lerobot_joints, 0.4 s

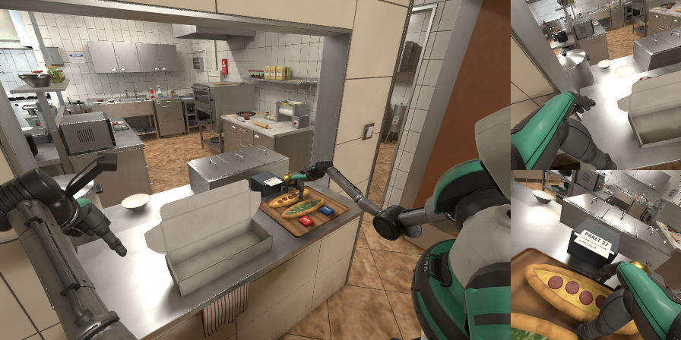R joints 30 24 15 76 25 -71 3, 591 -443 25, 13 21 -97, 94 -33 6, 84, tips 15 -2 124, 24 96 126, 6 97 125, -10 40 66, -21 39 59. L joints 89 43 -59 51 91 -76 4, 640 309 281, -6 -37 -93, -99 16 0, 96, tips 15 12 123, 21 -106 124, 4 -106 125, -13 -107 122, -28 -104 102. Torso joints 428. Base. Camera 178 439 606, 53 -74 -42, -81 -58 0
{"right_j1.pos": 30.3, "right_j2.pos": 23.7, "right_j3.pos": 14.9, "right_j4.pos": 75.7, "right_j5.pos": 25.3, "right_j6.pos": -70.6, "right_j7.pos": 3.3, "right_grip.pos": 87, "right_thumb_x.pos": 15.1, "right_thumb_y.pos": -2.3, "right_thumb_z.pos": 124.4, "right_index_x.pos": 23.7, "right_index_y.pos": 96.3, "right_index_z.pos": 125.7, "right_middle_x.pos": 6.0, "right_middle_y.pos": 96.6, "right_middle_z.pos": 125.3, "right_ring_x.pos": -9.7, "right_ring_y.pos": 40.0, "right_ring_z.pos": 65.9, "right_little_x.pos": -21.5, "right_little_y.pos": 39.4, "right_little_z.pos": 59.2, "left_j1.pos": 89.3, "left_j2.pos": 43.0, "left_j3.pos": -59.2, "left_j4.pos": 50.9, "left_j5.pos": 90.6, "left_j6.pos": -76.0, "left_j7.pos": 3.6, "left_grip.pos": 100, "left_thumb_x.pos": 15.1, "left_thumb_y.pos": 12.0, "left_thumb_z.pos": 123.1, "left_index_x.pos": 21.1, "left_index_y.pos": -105.7, "left_index_z.pos": 124.2, "left_middle_x.pos": 4.0, "left_middle_y.pos": -106.2, "left_middle_z.pos": 125.3, "left_ring_x.pos": -12.5, "left_ring_y.pos": -106.9, "left_ring_z.pos": 121.6, "left_little_x.pos": -28.1, "left_little_y.pos": -104.4, "left_little_z.pos": 102.2, "t1.pos": 428.2, "forward.pos": 0.0, "left.pos": 0.0, "turn_left.pos": 0.0}

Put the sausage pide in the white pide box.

{"right_j1.pos": 30.2, "right_j2.pos": 23.2, "right_j3.pos": 14.5, "right_j4.pos": 75.8, "right_j5.pos": 24.8, "right_j6.pos": -70.3, "right_j7.pos": 3.8, "right_grip.pos": 80, "right_thumb_x.pos": 15.0, "right_thumb_y.pos": 1.8, "right_thumb_z.pos": 124.6, "right_index_x.pos": 23.7, "right_index_y.pos": 92.3, "right_index_z.pos": 125.7, "right_middle_x.pos": 6.0, "right_middle_y.pos": 91.8, "right_middle_z.pos": 125.3, "right_ring_x.pos": -9.8, "right_ring_y.pos": 40.1, "right_ring_z.pos": 66.3, "right_little_x.pos": -21.2, "right_little_y.pos": 39.3, "right_little_z.pos": 58.9, "left_j1.pos": 89.3, "left_j2.pos": 43.0, "left_j3.pos": -59.2, "left_j4.pos": 50.8, "left_j5.pos": 90.6, "left_j6.pos": -76.0, "left_j7.pos": 3.6, "left_grip.pos": 100, "left_thumb_x.pos": 15.0, "left_thumb_y.pos": 12.0, "left_thumb_z.pos": 123.1, "left_index_x.pos": 21.1, "left_index_y.pos": -105.6, "left_index_z.pos": 124.2, "left_middle_x.pos": 4.0, "left_middle_y.pos": -106.2, "left_middle_z.pos": 125.3, "left_ring_x.pos": -12.6, "left_ring_y.pos": -106.9, "left_ring_z.pos": 121.5, "left_little_x.pos": -28.1, "left_little_y.pos": -104.4, "left_little_z.pos": 102.2, "t1.pos": 428.2, "forward.pos": 0.0, "left.pos": 0.0, "turn_left.pos": 0.0}
